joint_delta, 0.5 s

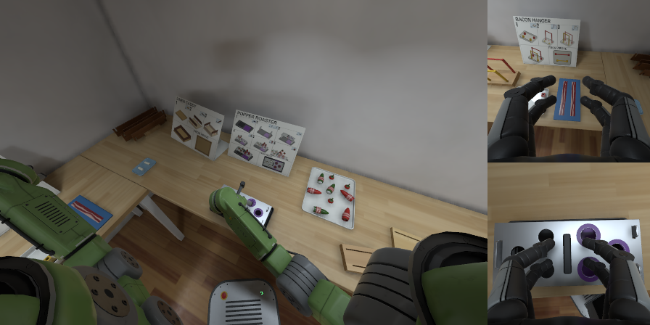R joints -41 -24 66 57 118 110 -56, 467 -10 89, 39 -24 -89, -52 -86 1, 41, tips 19 -28 146, 18 29 147, -18 32 146, -18 -36 146. L joints 51 -12 77 67 140 93 -107, 414 682 378, 35 74 -58, 91 -43 0, 40, tips 18 28 147, 18 -28 147, -18 -28 147, -18 28 147. Torso joints 824. Base. Camera 109 -2 807, 65 -3 -76, -5 -100 0

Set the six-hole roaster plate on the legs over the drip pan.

R502508494550463568439501t500500500i500500500m500494500r500509501 L500489531475503494504501t500501500i500500500m500500500r500500500 T496 B500500500
